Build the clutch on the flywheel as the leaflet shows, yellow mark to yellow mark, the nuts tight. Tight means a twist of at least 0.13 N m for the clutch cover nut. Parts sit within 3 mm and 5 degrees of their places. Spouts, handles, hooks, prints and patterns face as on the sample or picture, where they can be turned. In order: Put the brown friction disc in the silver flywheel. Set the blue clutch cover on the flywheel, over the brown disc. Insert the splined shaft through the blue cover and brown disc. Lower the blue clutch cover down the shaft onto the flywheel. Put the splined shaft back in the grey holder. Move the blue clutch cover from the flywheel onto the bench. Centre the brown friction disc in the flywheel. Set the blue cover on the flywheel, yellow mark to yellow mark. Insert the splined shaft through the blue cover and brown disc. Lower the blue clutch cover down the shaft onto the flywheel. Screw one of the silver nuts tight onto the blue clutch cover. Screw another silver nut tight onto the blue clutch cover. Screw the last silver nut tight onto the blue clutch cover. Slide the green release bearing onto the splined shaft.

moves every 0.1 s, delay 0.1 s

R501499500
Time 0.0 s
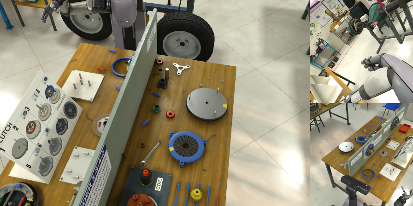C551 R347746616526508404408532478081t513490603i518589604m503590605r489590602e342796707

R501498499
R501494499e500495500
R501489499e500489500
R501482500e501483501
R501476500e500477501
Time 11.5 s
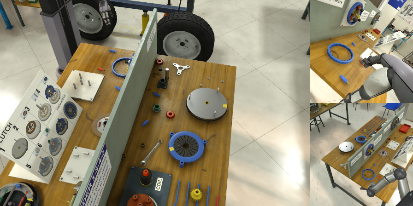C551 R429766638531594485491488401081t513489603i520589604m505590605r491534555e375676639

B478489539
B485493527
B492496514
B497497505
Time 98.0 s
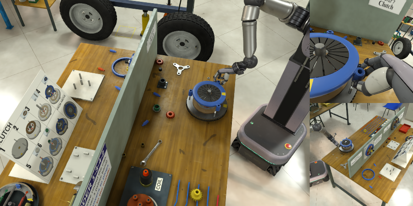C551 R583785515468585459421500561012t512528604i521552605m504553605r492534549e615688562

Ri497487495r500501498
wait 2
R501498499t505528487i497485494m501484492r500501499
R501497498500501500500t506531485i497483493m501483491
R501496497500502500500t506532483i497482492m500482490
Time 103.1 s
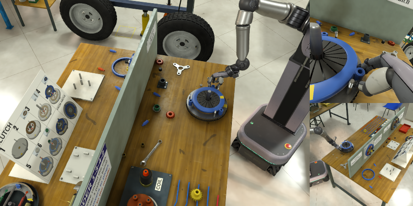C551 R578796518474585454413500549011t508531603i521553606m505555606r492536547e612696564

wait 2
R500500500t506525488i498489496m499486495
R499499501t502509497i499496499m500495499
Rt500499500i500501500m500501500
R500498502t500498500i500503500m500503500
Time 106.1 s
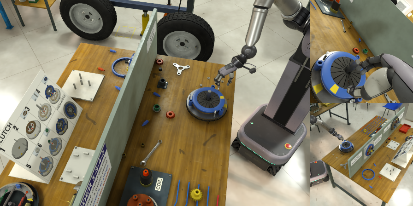C551 R585768498498599487402496479036t512515605i520563606m505564606r492533555e631669551

R509491455512480500500e516502464
R507493466509484500500e508504477
R505496479e503503488
hold
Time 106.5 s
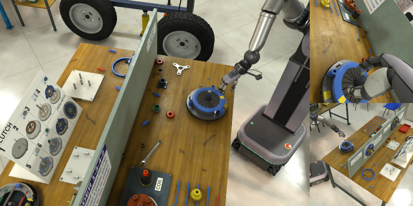C551 R587766485500600499408500460036t512515605i520563606m505564606r492533555e635670542

hold
hold
hold
B501497500
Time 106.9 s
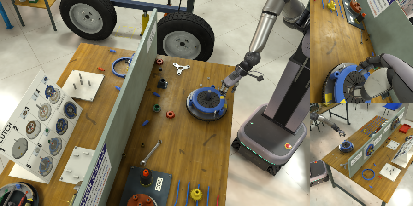C551 R588766484500600500409500458036t512515605i520563606m505564606r492533555e635670541

B503486500
B506471500
B509458500
B510453500
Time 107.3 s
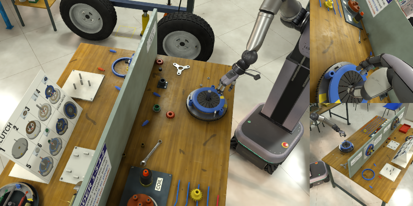C551 R580766489500600500409500458036t512515605i520563606m505564606r492533555e626670547

B509457500
B506470500
B502487500
hold
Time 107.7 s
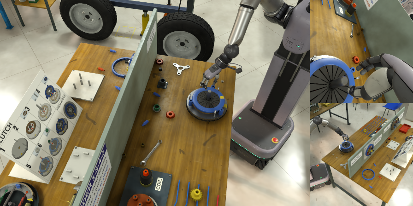C551 R566766497501600500409500458036t512515605i520563606m505564606r492533555e615670554

hold
hold
hold
hold
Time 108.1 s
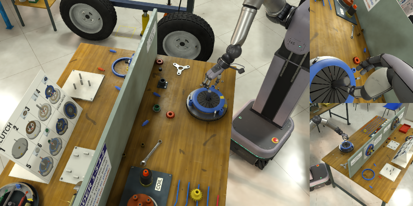C551 R568766496500600500409500458036t512515605i520563606m505564606r492533555e615670554

R501499500
hold
hold
hold
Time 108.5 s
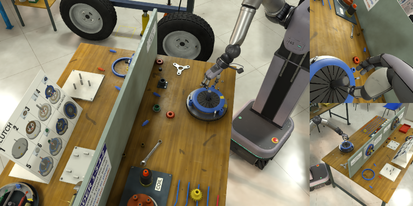C551 R568766496500600500409500458036t512515605i520563606m505564606r492533555e615670554

R501501500
R501507500
R501515499
R500520499
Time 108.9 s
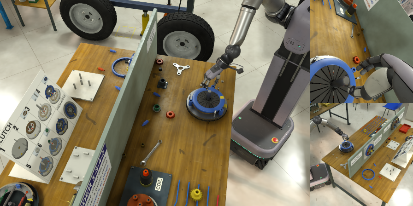C551 R568769496500600500409500458036t512515605i520563606m505564606r492533555e615671553

R500523499
R500523500
R501521500
R501514500
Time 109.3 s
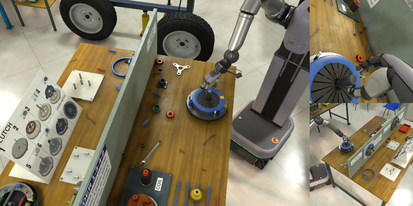C551 R567775496500600500409500458036t512515605i520563606m505564606r492533555e613675549

hold
hold
Rt500505500i500494500m500495500
Rt500506500i500493500m500494500
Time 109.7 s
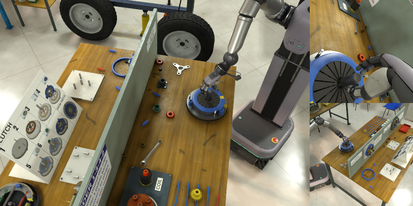C551 R567777496500600500409500458031t512517605i520560606m505561606r492533555e612676549

Ri499493500m500494500
Rt500505500i499493500m500494500
Rt500504500i500493500m500494500
Rt500504500i500493500m500494500
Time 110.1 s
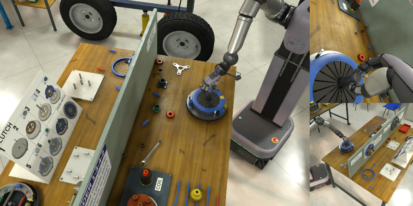C551 R567777496500600500409500458019t513522605i520553606m505555606r492533555e612676549

Rt500504500i500498500m500494500
Rt500500499i500499499m500494500
Rm500494500
Rt501507498i499492498m500497498
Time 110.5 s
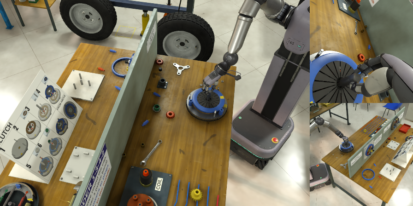C551 R567777496500600500409500458015t512522604i520551606m505549606r492533555e612676549

Rt501514497i499490498m500496497r500500498
Rt501515497m500496497
Rr500500497
Ri498491497
Rt502513496m499494497r500500498
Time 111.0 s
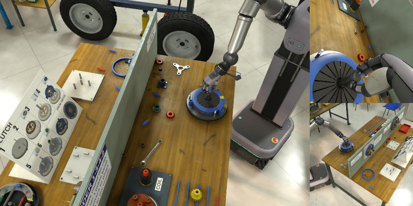C551 R567777496500600500409500458013t512524604i521551606m505549605r492533552e612676549

Ri497490496r500500498
Rt502514496r500500498
R502496500r500500498
R502491500r500500498
R502483500t502515496i498489497r500501498
R502475500t502517495i498488496
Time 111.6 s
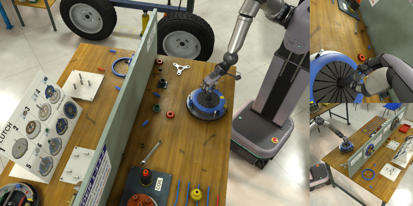C551 R567777496500600500409500458013t512524604i520551606m504549605r492534549e613675549

R502468501t503518494m500494497r500501499
R502464501r500501499
R502462500
R502461500i498487495r500501499
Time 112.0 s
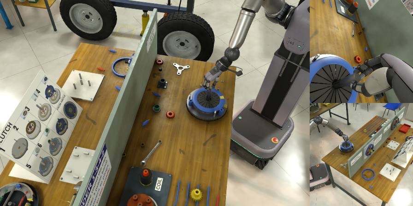C551 R567766496500600500409500458013t512525604i521551606m504549605r492535548e616670554

R502462500
R502464500
R502473500
hold
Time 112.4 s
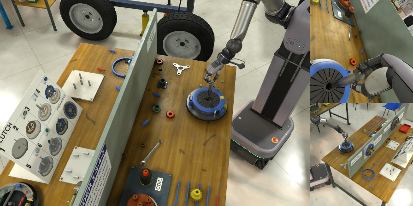C551 R568756496500600500409500458012t512525604i522551606m504549605r492536547e616666561

hold
hold
hold
hold
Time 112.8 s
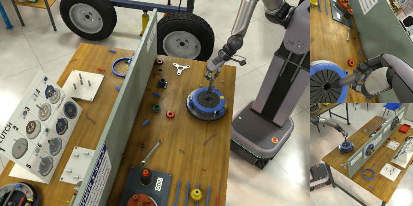C551 R568754496500600500409500458012t512525604i522551606m504549605r492536547e616666562

R501476500
R501458500
R501457500
R502472501
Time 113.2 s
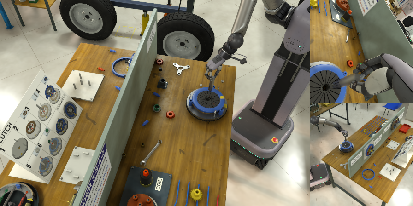C551 R567747496500600500409500458012t512525604i522551606m504549605r492536547e616664567

hold
Rt504517494i496486495
hold
hold
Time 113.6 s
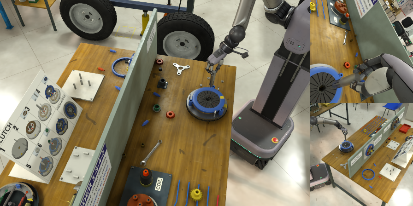C551 R567743496500600500409500458012t512525604i522551606m504548605r492536547e616664568

R499498502e501499499
R485501511500499500500e494503505
R463507525499497500500e484510516
R446514539499496500500e474518526
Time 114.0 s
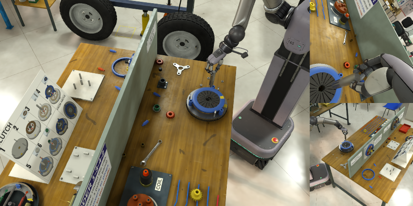C551 R565743498500600500409500458012t513525604i522551606m504548605r492536547e615664569

R445517543499496501500m501495498e474520527
R461514534500497501500e482515520
hold
R495501506
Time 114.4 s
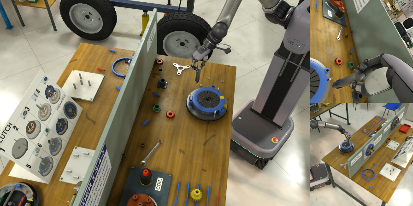C551 R548748510500600499411500454012t513525604i522551606m506549605r492536547e608670576

hold
hold
hold
hold
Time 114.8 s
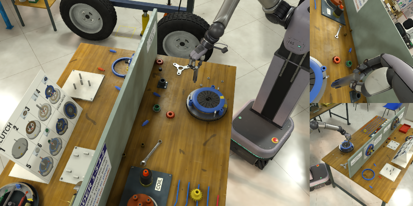C551 R548748510500600499411500454012t513525604i522551606m506549605r492536547e608670576

hold
R497497500499501502500
R487495500497502506500e499500498
R474492501494503511500t504518494i496485494m499496498e499501496
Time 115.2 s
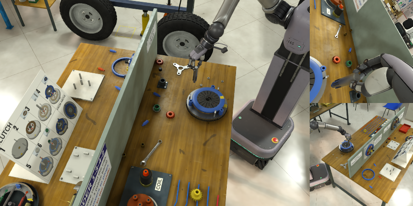C551 R548748511499600499411499454012t513525604i522551606m506549605r492536547e608670576

R466490500491502515500e499502493
R464489500489501515500
R470490499490499513500
R478491499492498509500e499502492
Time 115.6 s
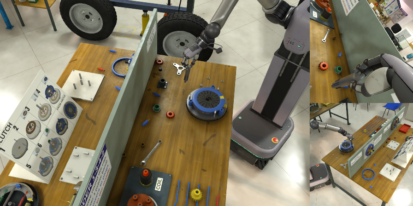C551 R536746510484598490412481457012t513525604i522551606m505548605r492536547e607671574

R487494499495497505500e500501494
Re500500496
hold
hold
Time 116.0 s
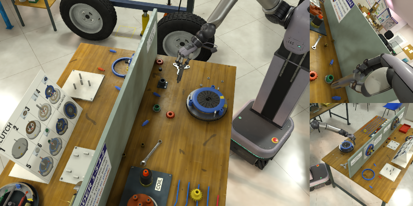C551 R531745510479596484414474456012t513525604i522551606m505548605r492536547e607671572

hold
hold
hold
hold
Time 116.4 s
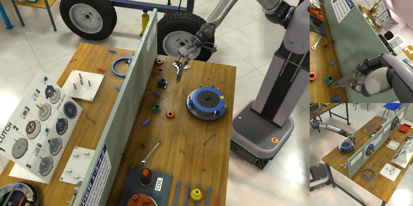C551 R531745510479596484414474456012t513525604i522551606m505548605r492536547e607671572

R503497501
hold
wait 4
R501498500e502499496
R500499500e505498489
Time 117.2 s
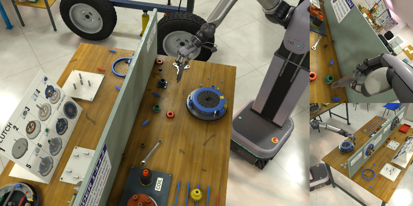C551 R531745510479596484414474456012t513525604i522551606m505548605r492536547e607671572

R499498500500499500500e509495479
R498498500e514494468
R497497500500498499500e517495461
R496497500500497499500e513499467
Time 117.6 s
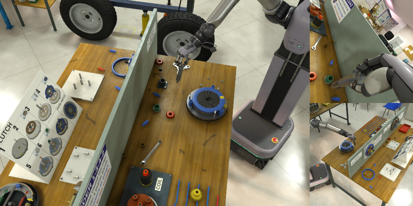C551 R530745510479596483414474455012t513525604i522551606m505548605r492536547e611669564

R496498501500496498500e505503482
R497501503501496498500e496505498
R498504506501496497500
R499505508501496497500e488505516
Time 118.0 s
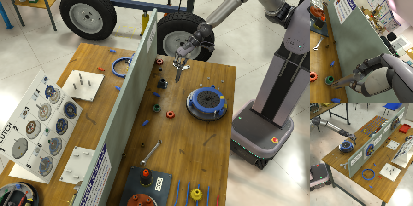C551 R529745510482597483416476452012t513525604i522551606m505548605r492536547e612670560

R501505509e488504519
R502505509500497498500e489504520
R502504508e492503515
Re495503509
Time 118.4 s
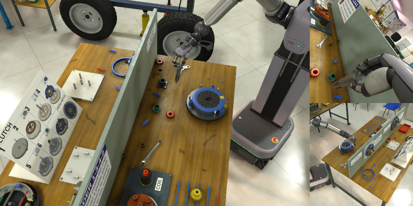C551 R529748513486598483417479449012t513525604i522551606m505548605r492536547e608671566

R502500502
hold
R502498500500500500500
hold
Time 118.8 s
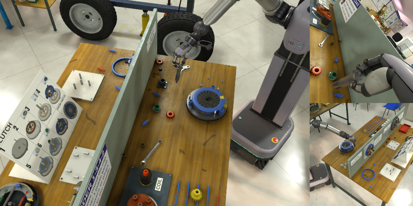C551 R529749514487598483417480448012t513525604i522551606m505548605r492536547e608672567

hold
hold
R502499502501500499500
R502503507503500497500e499501498
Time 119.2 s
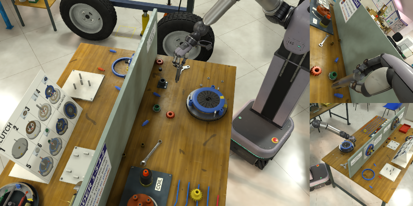C551 R529749514487598483417480448012t513525604i522551606m505548605r492536547e608672567

R502508516507500494500e499502496
R502512525510501491500e498503495
R501513530512503490500e499503494
R502510526511503492500e499502494
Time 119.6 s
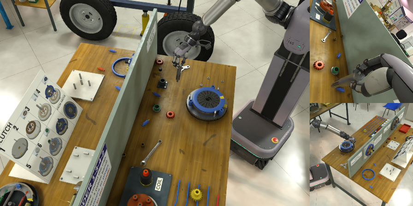C551 R529752520495600492416491447012t513525604i522551606m505548605r492536547e608672565

R502505517508503495500e499502496
Re500501498
hold
hold
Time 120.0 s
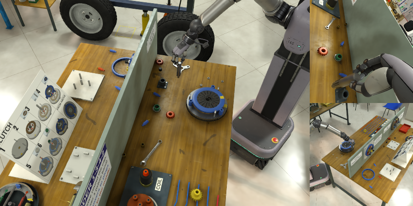C551 R529754525499600499414499449012t513525604i522551606m505548605r492536547e607673564

hold
hold
R501498499
R501500497500498500500
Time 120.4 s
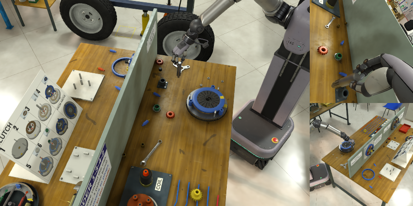C551 R529754525499600499414499449012t513525604i522551606m505548605r492536547e608673564

R500504494500496500500
R497508492499493500500e485512513
R492510493499491500500e479519521
R485510498499491501500e475525528
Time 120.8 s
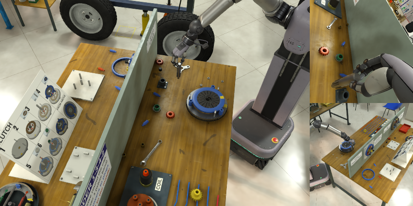C551 R528756523500600499417499445012t513525604i522551606m505548605r492536547e604676567

R477507507499493501500e474531533
R470505519e474535537
R465502532500501501500e477537539
R463500542500505501500e481536538
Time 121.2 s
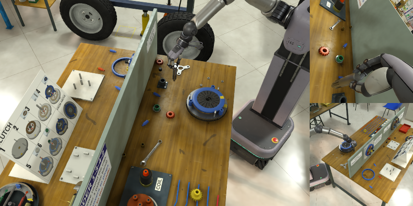C551 R519760526500600498421498439012t513525604i522551606m505548605r492536547e596686577

R468499544500506501500e485532533
R477499536500506501500e490523523
R488498522
R495498510
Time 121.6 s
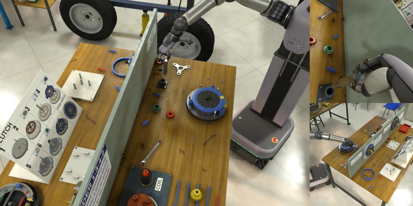C551 R511760537499600498417498444012t513525604i522551606m505548605r492536547e592694586

hold
hold
hold
R502497500
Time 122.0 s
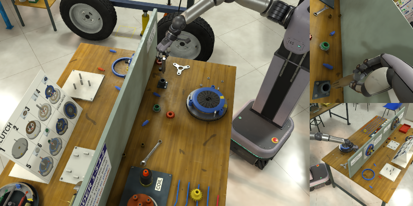C551 R510760539499600498417498444012t513525604i522551606m505548605r492536547e592695586

R502505500
R502525499
R502538499
R502533500
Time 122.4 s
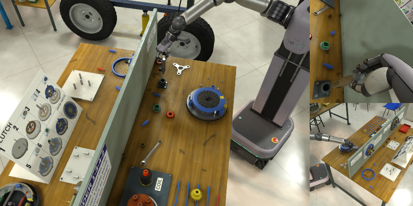C551 R510764539499600498417498444012t513525604i522551606m505548605r492536547e591698586

hold
R502504500
hold
hold
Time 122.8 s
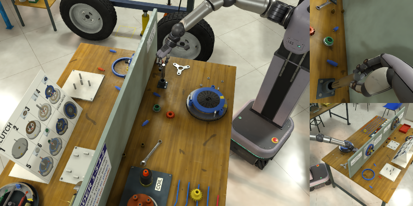C551 R510771539499600498417498444012t513525604i522551606m505548605r492536547e591700585

R499502499
R497507499
R497510500
R499511500
